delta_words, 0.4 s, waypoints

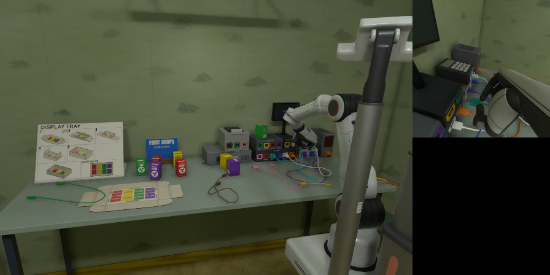R 572 473 1441, -7 90 42, 99 0 15, 3, tips 25 49 155, 25 82 157, 9 64 89, -15 61 79, -31 60 72. Base. Camera 1391, 0 27 96, 100 -1 0

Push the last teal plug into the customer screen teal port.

R left 2 away 7 tipaway 0 close 3t504514493i503487492m500501497r500501497l500501498 B500500500
